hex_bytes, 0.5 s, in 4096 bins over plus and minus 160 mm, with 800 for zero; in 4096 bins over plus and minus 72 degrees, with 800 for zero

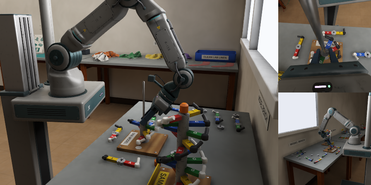R 17 371 891, -64 77 9, 15 0 99, 29. Base. Camera 1253, 0 28 96, 100 1 0

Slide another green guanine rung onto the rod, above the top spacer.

81A81E7058008008009C0800800800
